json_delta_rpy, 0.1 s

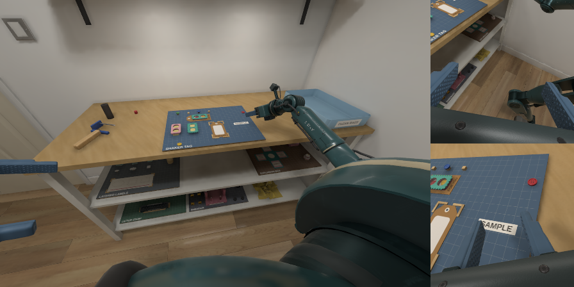R 583 -520 76, 84 11 -54, 9 -99 -6, 48. L 353 136 214, -1 -89 -45, -100 1 0, 110. Camera 104 -42 419, 67 -38 -63, -49 -87 0

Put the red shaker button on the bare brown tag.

{"right": {"position": {"x": 17.9, "y": -6.7, "z": -3.7}, "rotation": {"roll": -0.6, "pitch": 0.4, "yaw": -3.7}}}
